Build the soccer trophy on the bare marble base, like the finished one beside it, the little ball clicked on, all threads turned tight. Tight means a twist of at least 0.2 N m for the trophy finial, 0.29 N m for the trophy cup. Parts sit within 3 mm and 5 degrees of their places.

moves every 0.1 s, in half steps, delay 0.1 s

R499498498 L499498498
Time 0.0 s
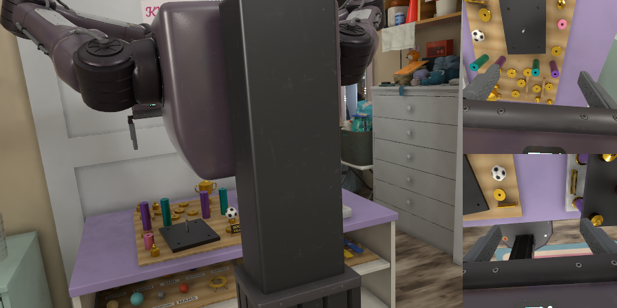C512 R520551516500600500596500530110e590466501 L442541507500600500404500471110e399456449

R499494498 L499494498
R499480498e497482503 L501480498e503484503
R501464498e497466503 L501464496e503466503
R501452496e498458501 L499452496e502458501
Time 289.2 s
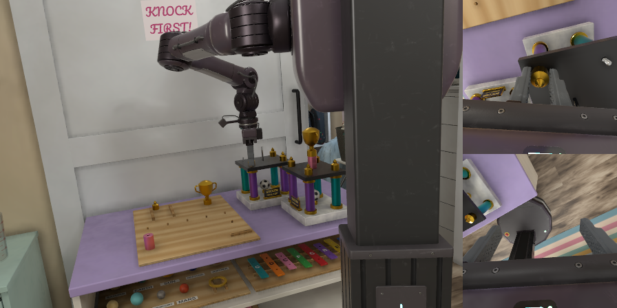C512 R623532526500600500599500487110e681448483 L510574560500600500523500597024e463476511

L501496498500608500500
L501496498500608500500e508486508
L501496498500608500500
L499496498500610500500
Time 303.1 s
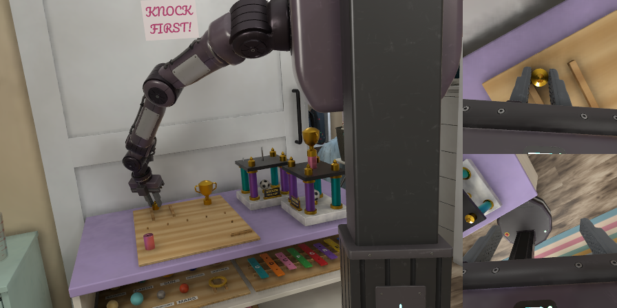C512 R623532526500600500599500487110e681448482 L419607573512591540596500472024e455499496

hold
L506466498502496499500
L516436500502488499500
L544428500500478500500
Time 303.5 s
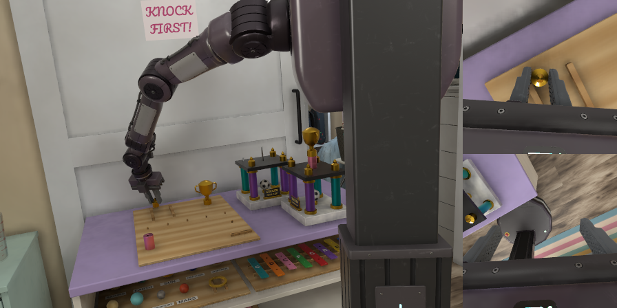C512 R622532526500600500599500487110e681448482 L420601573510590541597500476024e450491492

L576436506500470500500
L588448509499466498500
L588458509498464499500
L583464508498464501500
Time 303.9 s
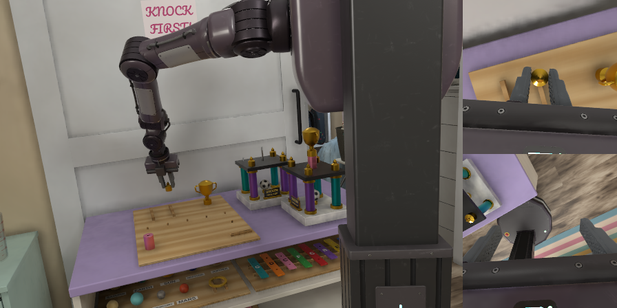C512 R623532525500600500599500487110e681448482 L437589575500591542600500501024e444481484

L579466509500464500500
L574468506500462500500
L572466505500462500500
L572466505500464500500e519496538
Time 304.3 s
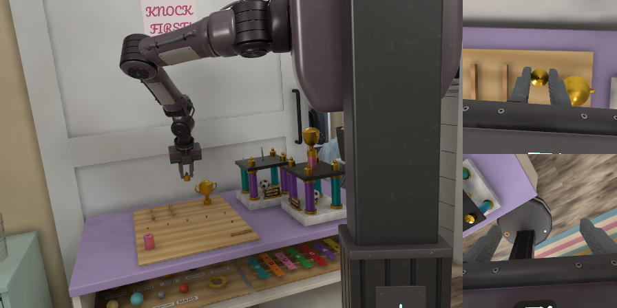C512 R622532526500600500599500487110e681448483 L454582577487591540595500530024e445480486

L572468507500464500500e526496549
L572468507500462500500
L574468505500462500500
L576466504500462500500
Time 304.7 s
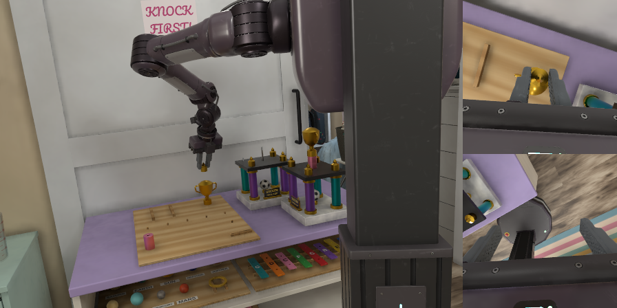C512 R623532526500600500599500487110e681448483 L470575579477591535583500555024e450480496

L576466504500462500500
L580464505500462500500
L586462505500462500500e576496574
L593462506498464499500e590478577
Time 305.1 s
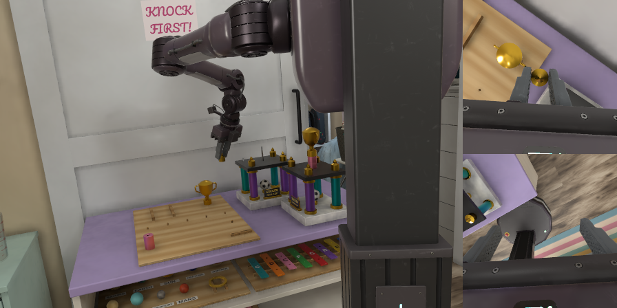C512 R622532526500600500599500487110e681447483 L488567581468591527564500577024e463480511

L588464505500468500500e591466568
L563486501500478500500e573474546
L533508499500488500500e549484528
L510512499
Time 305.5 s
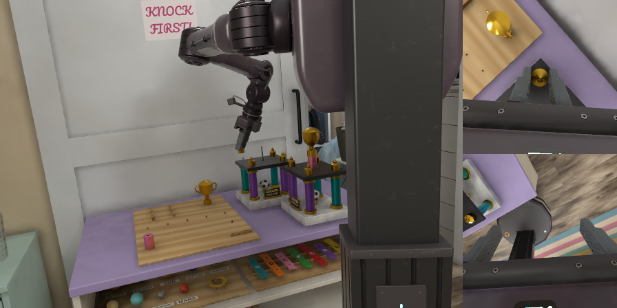C512 R623532526500600500599500487110e681448482 L502565582463591521550500587024e478474521

hold
hold
hold
hold
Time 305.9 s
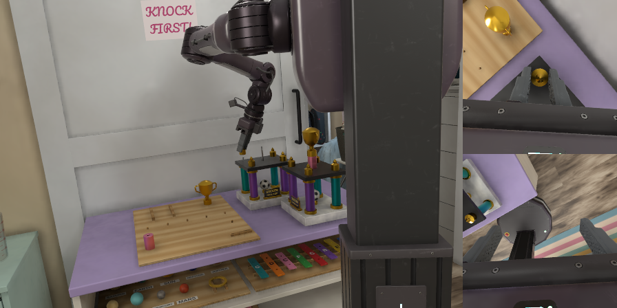C512 R623532526500600500599500487110e681448482 L502565582464591521549500587024e478474521

hold
hold
L499500496
hold
hold
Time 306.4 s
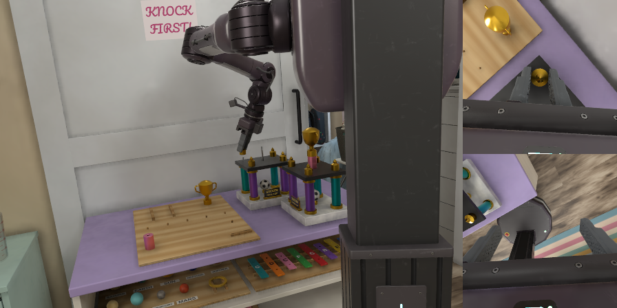C512 R623532526500600500599500487110e681448482 L502565582463591521549500587024e478474521

hold
L499504498
L499510498e510500508
L499512498e515492508
L500508500e512496507
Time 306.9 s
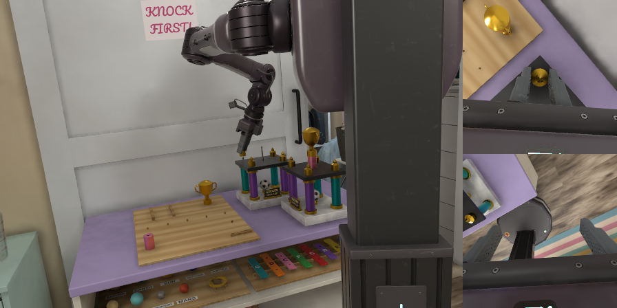C512 R623532526500600500599500487110e681448482 L502567582463591521549500587024e479473522

L499510498e508506506
L499514496e508508506
L499514498
L499508498
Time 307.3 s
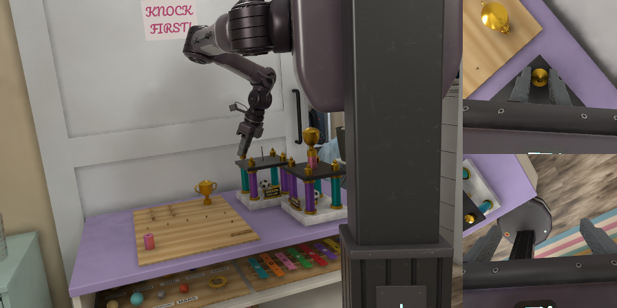C512 R623532525500600500599500487110e681448482 L502570582463591521549500587024e480474522

hold
hold
L499500498500500500510
hold
hold
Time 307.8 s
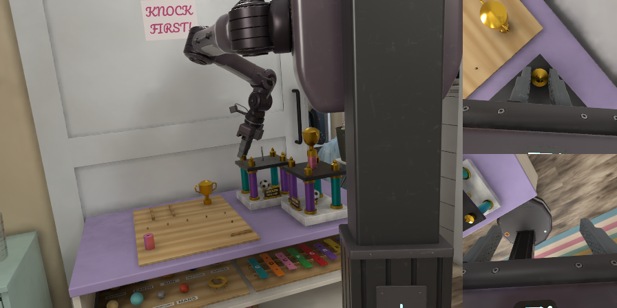C512 R623532526500600500599500487110e681448482 L502571582463591521550500587024e480474522

hold
hold
hold
hold
L499498498
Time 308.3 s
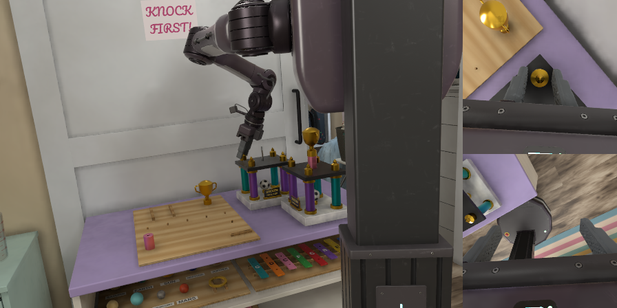C512 R623532526500600500599500487110e681448482 L502571582463591521550500587034e480474522

hold
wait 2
L501500496495500489500
L503504495488500480500
L501504496487500477500
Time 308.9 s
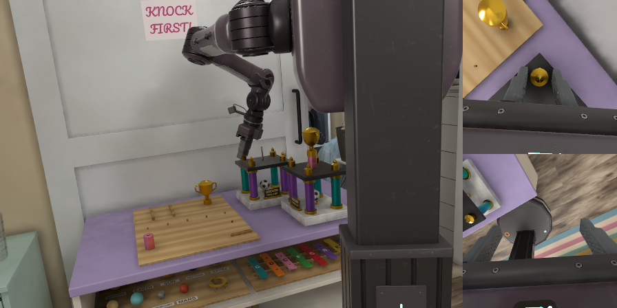C512 R623532526500600500599500487110e681448482 L502571582470594517549500587034e478474521

L501504498487500475500
L501502498487500475500
L503502497487500475500
L503502495485500475500
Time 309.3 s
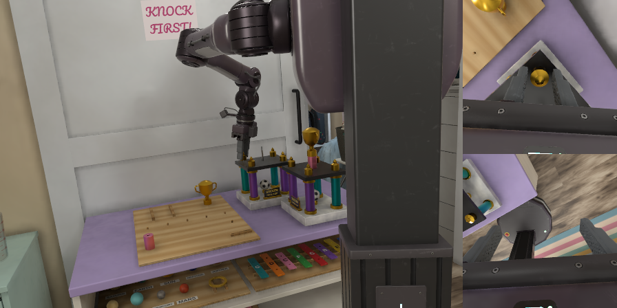C512 R623532526500600500599500487110e681448482 L503573582489599507549500587034e474475519

L503502495487492477500
L503500495494454485500
L501498496499414496500
L499498496500398500500
